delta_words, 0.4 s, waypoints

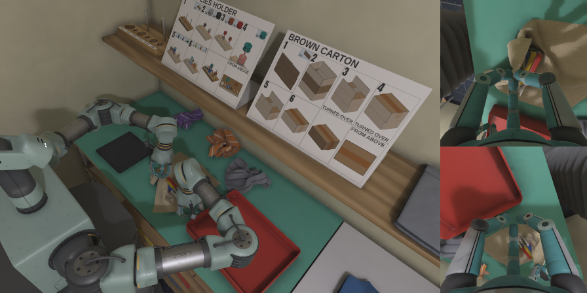R -57 944 574, 0 100 1, -95 0 30, 10, tips 0 -13 147, 11 7 147, -11 7 147. L -193 961 758, -14 97 -17, 6 18 98, 0, tips 0 9 144, 6 -5 143, -7 -5 143. Base. Camera 1043, 4 71 70, 100 -6 0

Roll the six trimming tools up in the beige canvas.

R right 0t500500499i500500500m499500499 L right 15 down 10 away 18 tipnear 2 tipleft 2 open 34t500474481i469519469m531519468 B500500500
